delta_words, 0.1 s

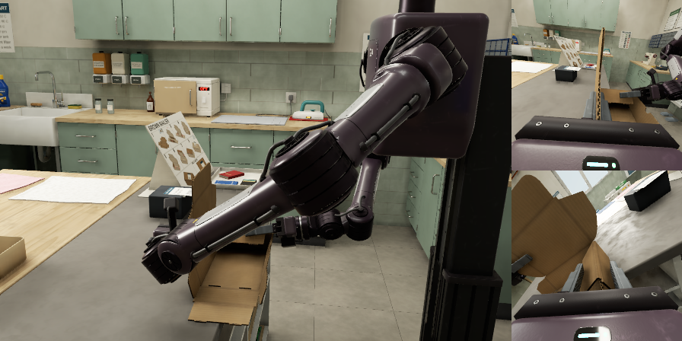R -3 464 1097, -98 18 8, 16 51 84, 49. L -131 377 936, 12 7 99, 99 -1 -12, 3. Base. Camera 517, 0 26 97, 100 -2 0

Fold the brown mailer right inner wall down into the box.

R left 18 down 1 away 2 ccw 2 open 1 L right 2 down 6 away 2 tipaway 0 close 3 B500500500
